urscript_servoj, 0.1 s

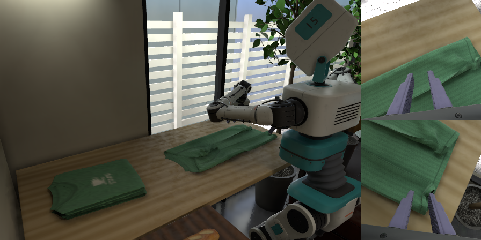R joints 109 56 -123 137 -119 58 63, 403 -170 51, 38 18 -91, 44 -90 1, 33. L joints 77 17 -73 93 57 -92 60, 557 25 103, 40 -7 -91, -16 -99 1, 31. Torso joints 312. Base. Camera -527 1028 658, 81 -47 -36, -51 -86 0
servoj([1.9021, 0.9771, -2.1498, 2.3919, -2.0804, 1.0067, 1.1081]) # right
rq_move(189) # right
servoj([1.3377, 0.3051, -1.2683, 1.6197, 0.9880, -1.5972, 1.0434]) # left
rq_move(192) # left
set_torso([0.312])
set_base([0.000, 0.000, 0.0000])

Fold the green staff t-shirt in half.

servoj([1.9032, 0.9793, -2.1496, 2.3923, -2.0788, 1.0055, 1.1055]) # right
servoj([1.3369, 0.2053, -1.2986, 1.5276, 0.9275, -1.5516, 1.0458]) # left
set_base([0.000, 0.000, 0.0002])
